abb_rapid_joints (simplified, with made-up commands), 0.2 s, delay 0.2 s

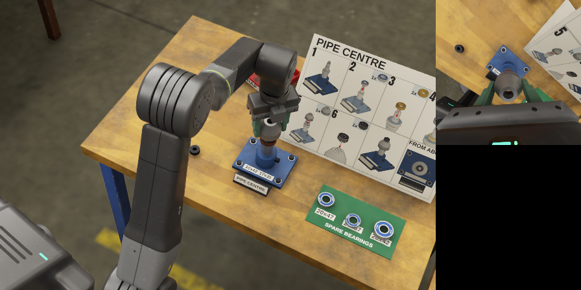R joints 0 33 78 0 68 -42, 572 -63 151, 0 0 -100, 68 -74 1, 57. Torso joints 425. Base. Camera -270 -323 1266, 54 25 -81, 44 -90 1
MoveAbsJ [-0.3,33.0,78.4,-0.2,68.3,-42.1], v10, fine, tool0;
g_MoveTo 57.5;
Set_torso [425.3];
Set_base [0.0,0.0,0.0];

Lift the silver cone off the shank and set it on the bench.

MoveAbsJ [-2.2,31.6,73.0,-0.2,75.2,-40.2], v150, fine, tool0;
g_MoveTo 45.8;
Set_base [-0.1,0.0,0.0];
